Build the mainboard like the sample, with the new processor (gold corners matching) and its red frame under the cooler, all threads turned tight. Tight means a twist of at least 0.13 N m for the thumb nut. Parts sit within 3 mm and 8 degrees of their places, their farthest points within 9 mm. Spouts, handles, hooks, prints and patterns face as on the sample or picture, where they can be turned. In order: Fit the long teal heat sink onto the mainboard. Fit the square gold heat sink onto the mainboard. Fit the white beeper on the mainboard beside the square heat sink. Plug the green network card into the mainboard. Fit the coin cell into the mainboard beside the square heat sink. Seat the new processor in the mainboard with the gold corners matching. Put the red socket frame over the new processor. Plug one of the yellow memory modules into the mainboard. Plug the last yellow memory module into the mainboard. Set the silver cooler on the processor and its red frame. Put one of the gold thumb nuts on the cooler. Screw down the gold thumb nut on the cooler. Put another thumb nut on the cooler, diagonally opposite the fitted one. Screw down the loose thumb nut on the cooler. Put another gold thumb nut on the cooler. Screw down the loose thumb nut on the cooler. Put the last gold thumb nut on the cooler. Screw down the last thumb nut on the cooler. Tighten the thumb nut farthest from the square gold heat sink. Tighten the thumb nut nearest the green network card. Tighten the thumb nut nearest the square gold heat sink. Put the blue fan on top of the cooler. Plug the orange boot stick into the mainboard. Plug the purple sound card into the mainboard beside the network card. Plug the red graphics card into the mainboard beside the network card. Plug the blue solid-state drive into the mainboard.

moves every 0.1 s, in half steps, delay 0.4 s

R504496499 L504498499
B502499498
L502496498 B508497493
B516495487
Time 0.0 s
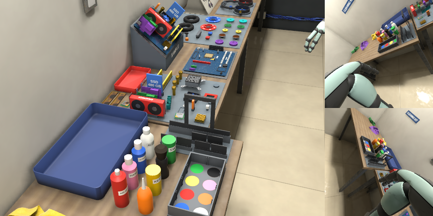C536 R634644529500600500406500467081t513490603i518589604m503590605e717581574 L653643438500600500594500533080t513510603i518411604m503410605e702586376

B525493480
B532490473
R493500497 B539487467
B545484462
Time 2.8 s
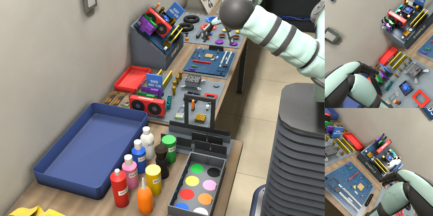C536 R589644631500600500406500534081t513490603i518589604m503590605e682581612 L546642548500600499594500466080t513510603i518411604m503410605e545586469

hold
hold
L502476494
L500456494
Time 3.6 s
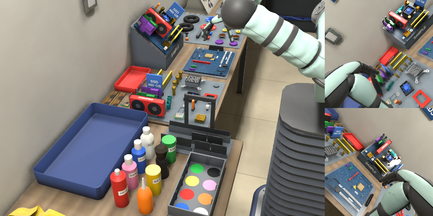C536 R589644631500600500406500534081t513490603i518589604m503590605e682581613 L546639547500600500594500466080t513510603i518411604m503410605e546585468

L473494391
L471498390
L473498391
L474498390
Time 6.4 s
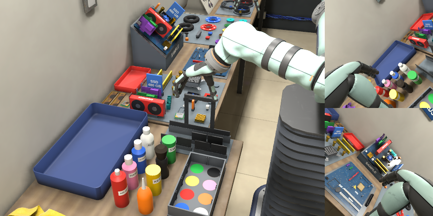C536 R589644631500600500406500534081t513490603i518589604m503590605e681581613 L516631439499600500594500466080t513510603i518411604m503410605e593597382

R494496489486510507500
R486494480473518513500
R480490472459526517500
R472484465446534522500e499510510
R465478461432544526500e498510511
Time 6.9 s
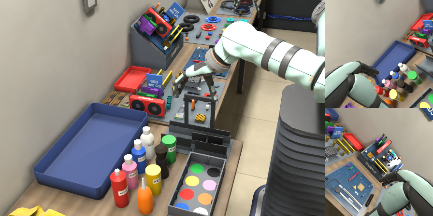C536 R589644630500600499406500535081t513490603i518589604m503590605e681581613 L516631439499600500594501466080t513510603i518411604m503410605e594597382

R458468460417552528500e498516514
R452456464401558528500e498520517
R450446475390564526500
R450440491377568523500
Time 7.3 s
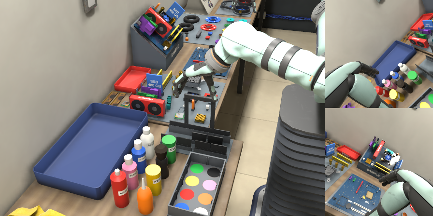C536 R583642624484594471415502552081t513490603i518589604m503590605e682583615 L516631439499600500594501466080t513510603i518411604m503410605e593597382

R452438506364570519500
R455444524355572514500
R462456541348572511500
R468476552340570507500
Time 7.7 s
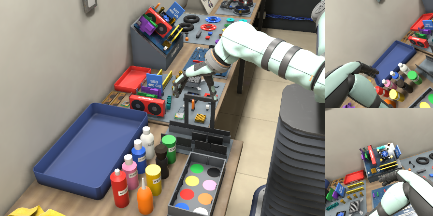C536 R571631615446549432440535572081t513490603i518589604m503590605e681587618 L516631439499600500594501466080t513510603i518411604m503410605e594597382

R476498556336568503500
R484522555334566499500
R490542545334566496500
R495558530338564494500
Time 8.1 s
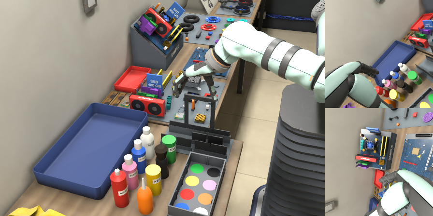C536 R560618621411475462464590525081t513490603i518589604m503590605e679592623 L516631439499600500594501466080t513510603i518411604m503410605e594597382

R504570517345566492500
R521572516358572490500
R544568522373578488500
R563562525388580485500e513504498
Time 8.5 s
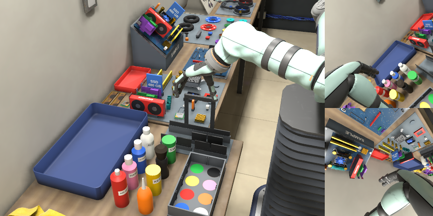C536 R555622636414482548453562438081t513490603i518589604m503590605e675598627 L516631439499600500594501466080t513510603i518411604m503410605e594597382

R568556514402576484500e517506496
R564548497414570483500e514504496
R557542489427562484500e513506498
R547530483438552486500e508508499
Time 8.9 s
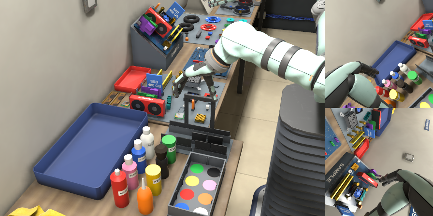C536 R560641641451556566417493444081t513490603i518589604m503590605e672600629 L516631439500600500594500466080t513510603i518411604m503410605e594597382

R538524480450544488500
R531516482461534490500
R522510487474522493500
R512504492487510497500
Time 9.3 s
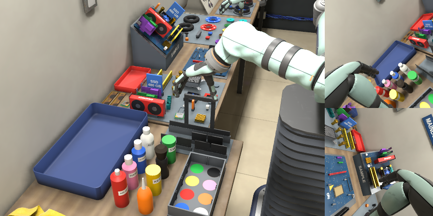C536 R575653641487594531401486504081t513490603i518589604m503590605e676601628 L516630439499600500594501466080t513510603i518411604m503410605e594597382

hold
R501496498498500499500
hold
hold
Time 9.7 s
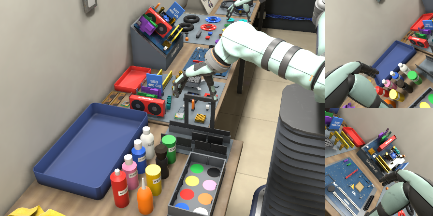C536 R582658636499600502405498533081t513490603i518589604m503590605e678602627 L516631439500600500594501466080t513510603i518411604m503410605e594597382

hold
hold
R503496500
R504494498
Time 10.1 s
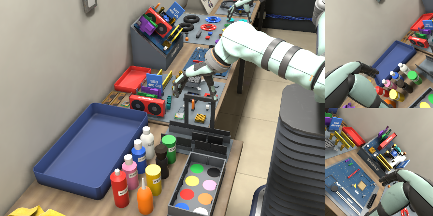C536 R583658636500600500406500534081t513490603i518589604m503590605e678602627 L516631439500600500594501466080t513510603i518411604m503410605e594597382

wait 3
R500504500 L501504498
R500520500e493508499 L500520500500500497500e502502510
R500538500e491518495 L499536502e507506517
R500550500500500497500e488522492 L497550503e510514519
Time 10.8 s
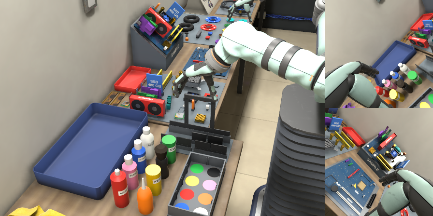C536 R583658636500600500406500534081t513490603i518589604m503590605e678602627 L516631439499600500594501466080t513510603i518411604m503410605e594597382

R500550500e488518489 L493560505498500499500e498528514
R503544500e491516486 L490564505498500496500e484542510
R503534500e492512482 L489560504500500494500e478548507
R503524497500500503500e493506475 L490552502500500494500e479546508
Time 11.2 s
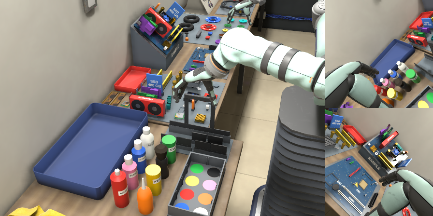C536 R583663636500600500406501534081t513490603i518589604m503590605e677604627 L516636439501600500594499466080t513510603i518411604m503410605e594597384

R505508497e493494472 L494532500e486536507
Re496488480
hold
hold
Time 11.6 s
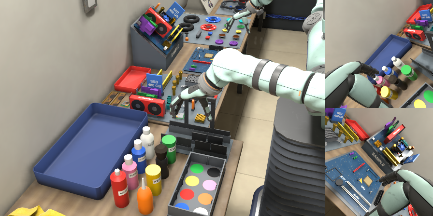C536 R583674636501600500406502534081t513490603i518589604m503590605e674607624 L513650440504600499594496466080t513510603i518411604m503410605e592605387

hold
L500500500499500499500
R497488497t500505501i500495501m500494500
R495470493t500511501i500489501m500489500
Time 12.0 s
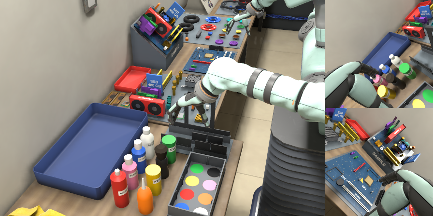C536 R583675636500600500406500534081t513490603i518589604m503590605e674605619 L512654440505600499594495466080t513510603i518411604m503410605e591610388

R484464478501498501500t500511501i500488501m500488500
R463472457t500512500i500488500m500488500
R445484438500496500500t500511500i500489500m500488500
R432494426499494499500t500512500i500489500m500488500
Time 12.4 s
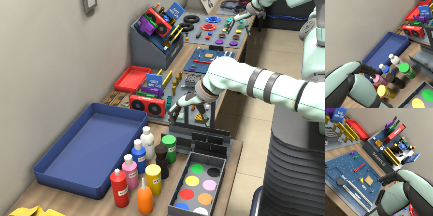C536 R583675636501600500406501534081t513491604i518588605m503589605e674605620 L512654441506600498594494466080t513510603i518411604m503410605e590610388

R427498422499492501500t500513500i500489500m500488500
R427496422t500511500i500493500m500490500e396636576
R430494422499494501500t501511499i500492499m500496499
R428496418501492501500t500499500i500497500m500498500
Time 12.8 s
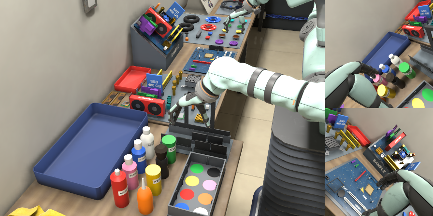C536 R575669627501600500405500532055t513505605i518572606m503573605e669608624 L513654440505600498594494466080t513510603i518411604m503410605e590610388

R427498417501494501500t500501500i500498500m500498500
R425496415500494500500t501514497i500490498m500494499
R427496417500492500500t500501500i500499500m500498500
R430498419501492501500
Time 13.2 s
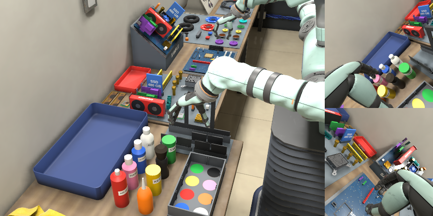C536 R559668610500600499404500528030t513518605i518561605m503561605e647633638 L512654441506600498594494466080t513510603i518411604m503410605e590610388

R431498421500494503500m500502501
R429498421499494501500
R429498421499494501500i500501500
R429498421499494501500e415514433
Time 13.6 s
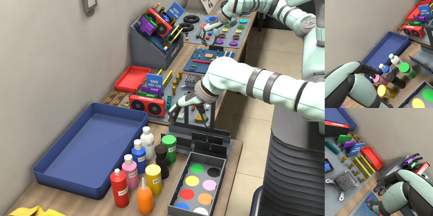C536 R542668592501600500403501523017t514526603i518554604m504557605e618643635 L512654440506600498594494466080t513510603i518411604m503410605e591610388

R430498422499492501500e422514428
R429498424500492503500e429510424
R429500424500494503500
R429506424499494501500
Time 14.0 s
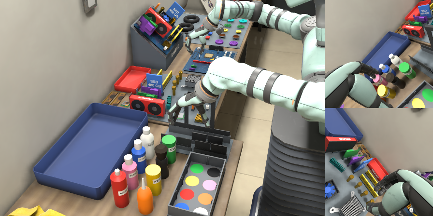C536 R525668574500600500402500518027t513519604i518559605m503559605e596645624 L512654440506600498594494466080t513510603i518411604m503410605e591610388

R439526433499494501500
R453556450
R470580471497498503500
R488596489
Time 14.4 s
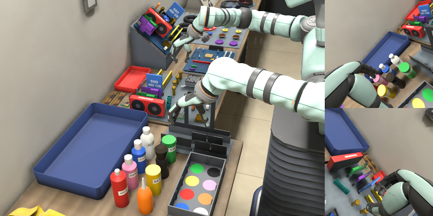C536 R509668556500600501401500513027t513519604i518559605m503559605e580646607 L512655440506600498594494466080t513510603i518411604m503410605e591610388

R499596501
R503582505
R504562504
R503542503
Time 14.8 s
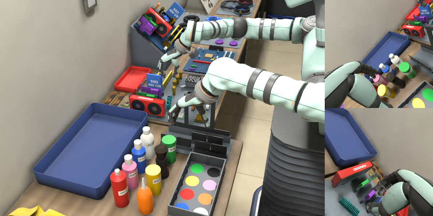C536 R498679544500600501401500510027t513519604i518559605m503559605e573652593 L512655440506600498594494466080t513510603i518411604m503410605e591610388

R501524501
hold
hold
hold
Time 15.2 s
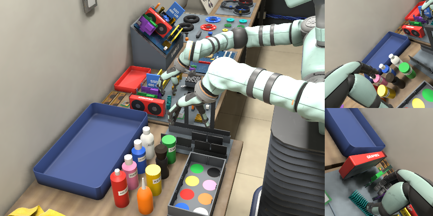C536 R497697544500600500401500510027t513519604i518559605m503559605e575662593 L512654440506600498594494466080t513510603i518411604m503410605e591610388

hold
hold
R504496504
hold
hold
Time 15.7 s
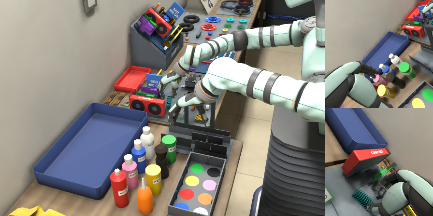C536 R497700544500600500400500510027t513519604i518559605m503559605e575664593 L512654440506600498594494466080t513510603i518411604m503410605e591610388

hold
R503510500
R503522500
R503524500500498500500
R503518500t500503500i500497500m500497500
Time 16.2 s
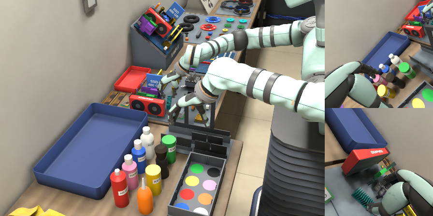C536 R497700544500600500401500510027t513519604i518559605m503559605e575664593 L512655440506600498594494466080t513510603i518411604m503410605e591610388

R504510501500500500500t500505500i500495500m500494500
R504504501t500505500i500495500
Rt500505500i500495500m500494500
R501500501t500504500i500495500m500494500
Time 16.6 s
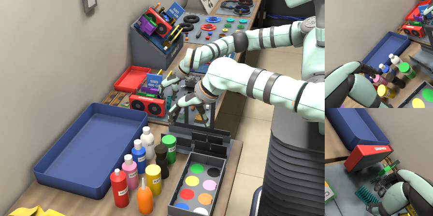C536 R497705544500600500400500509027t513519604i518559605m503559605e576666593 L512655440506600498594494466080t513510603i518411604m503410605e591610388

Rt500504500i500495500m500494500
Rt500499500i500494500m500499500
R504500501t500503499i500498499m500498499
Rt500510497i500495498m500497498
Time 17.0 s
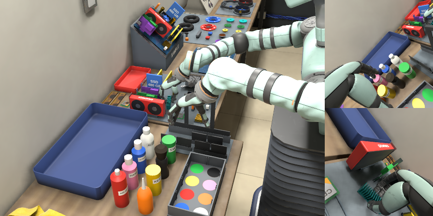C536 R498707544500600500400500509017t513524604i518554605m504553606e576667593 L512654440506600498594494466080t513510603i518411604m503410605e591610388

Rt501516495i499493497m500495498
R501494501t501516495i499492497m500495498
R501478501i499491497m500494498
R501458501
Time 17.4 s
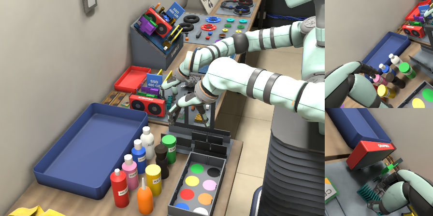C536 R498707544500600500400500509014t513524605i518550606m503550606e576668593 L512655440506600498594494466080t513510603i518411604m503410605e591610388

R504434501
R504416504
R508412515
R513418533500502500500
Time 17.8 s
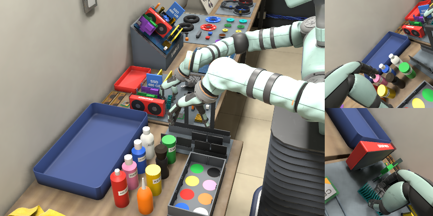C536 R498705544500600500400500509011t513526604i517550605m503550606e576667593 L512655440506600498594494466080t513510603i518411604m503410605e591610388

R522444562500504500500
R531474586500506500500
R534496597500508500500
R536508601501508499500
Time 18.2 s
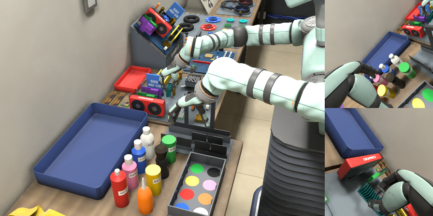C536 R498690545500600500400500509011t513526604i517550605m503550606e575659595 L512655440506600498594494466080t513510603i518411604m503410605e591610388

R536510601500506497500
R535512600499506499500
R536512601500506500500
R536512601500506500500
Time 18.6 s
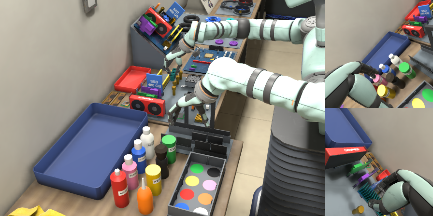C536 R504683562499600500401499514011t513526604i517550605m503550606e582657608 L512655440506600498594494466080t513510603i518411604m503410605e591610388

R536512601500508500500
R534512600501508499500
R534510600501508499500
R534510600500508500500
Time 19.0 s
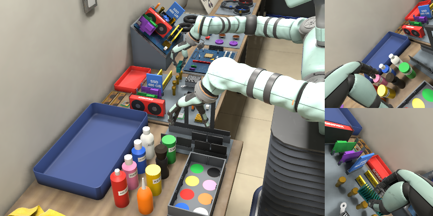C536 R511686584500600500402500518011t513526604i517550605m503550606e595659621 L512655440506600498594494466080t513510603i518411604m503410605e591610388

R536512601500506500500
R535512600500506500500
R535510600503508500500
R536510598503508500500
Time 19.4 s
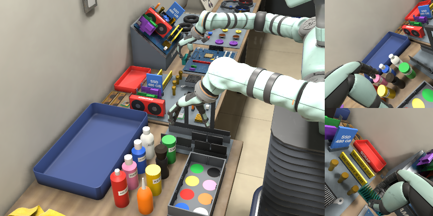C536 R518689607500600500403500524011t513526604i517550605m503550606e609659630 L512654440506600498594494466080t513510603i518411604m503410605e591610388

R534512597500506500500
R532514590500506500500
R526526571500506500500
R517536547
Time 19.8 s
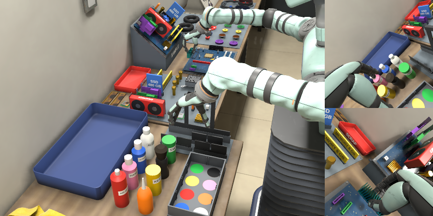C536 R526692629500600500404500529011t513526604i517550605m503550606e621658635 L512654440506600498594494466080t513510603i518411604m503410605e591610388

R510534522
R505524507
R503512500
hold
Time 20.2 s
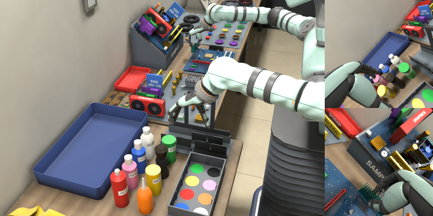C536 R532697648500600500406500533011t513526604i517550605m503550606e628658637 L512654440506600498594494466080t513510603i518411604m503410605e591610388

hold
hold
hold
R500496497
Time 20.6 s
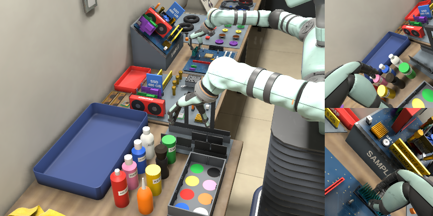C536 R533703652500600500406500534011t513526604i517550605m503550606e629660637 L512654440506600498594494466080t513510603i518411604m503410605e591610388

hold
R501496496
hold
hold
Rt500515495m501494497
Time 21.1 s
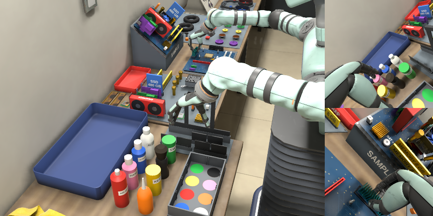C536 R533703651500600500406500534011t513526604i517550605m503550606e629660637 L512654440506600498594494466080t513510603i518411604m503410605e591610388

hold
R500498500501496501500
R499500501503490503500
R499500501
R500500500
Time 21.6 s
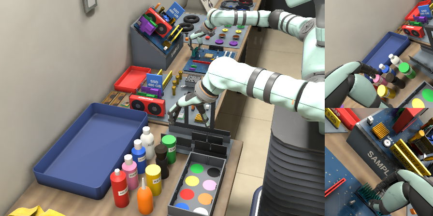C536 R533703651500600500406500533011t513526604i517550605m503550606e629660637 L512654440506600498594494466080t513510603i518411604m503410605e591610388

hold
R503500500
R503502500
R501504499
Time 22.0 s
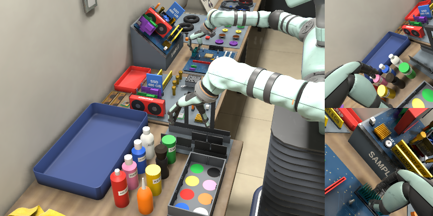C536 R533704651499600501404499529011t513526604i517550605m504550606e629661637 L512654440506600498594494466080t513510603i518411604m503410605e591610388

hold
hold
Rt501519494i500488496m500493497
R503504500t503530486i499481491m500489495
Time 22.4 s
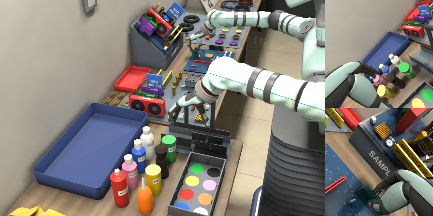C536 R533704651499600501404499529011t513526604i517550605m504550606e629662637 L512654440506600498594494466080t513510603i518411604m503410605e591610388

R503508500t505538478i499475486m501486492
R501510499
R501514499t504539478m500485493
R501518499
R501520499i498475487
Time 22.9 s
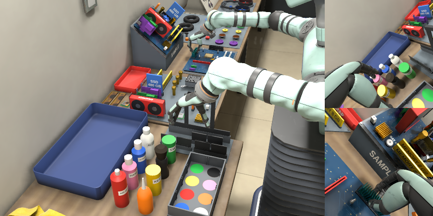C536 R533705651499600501404499529010t513527604i519549605m503549605e629662637 L512654440506600498594494466080t513510603i518411604m503410605e591610388

R501524501
R503528503
R503530503
R501534501
